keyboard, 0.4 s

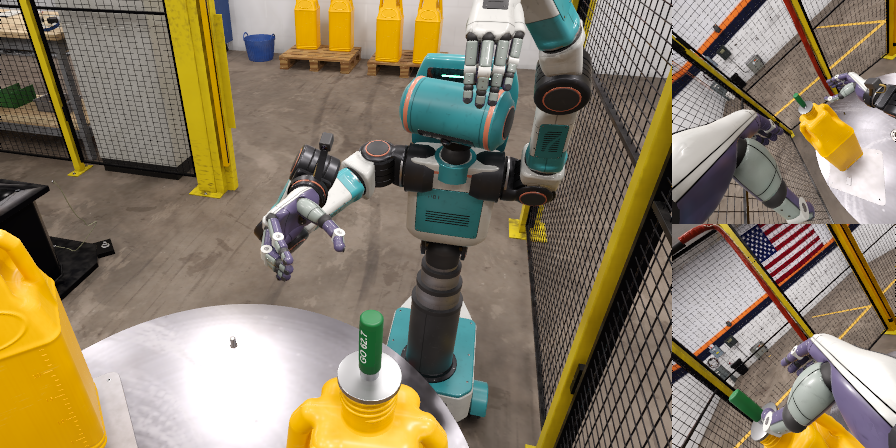R -38 409 557, 48 17 -86, -87 -3 -50, 65, tips 15 8 122, 21 88 123, 4 87 123, -13 88 119, -28 89 104. L 203 235 736, 0 100 0, 27 0 96, 93, tips 15 10 122, 21 -103 119, 4 -105 123, -13 -106 119, -28 -101 98. Camera 1249, 0 55 84, 100 1 0

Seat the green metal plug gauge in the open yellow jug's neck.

esc
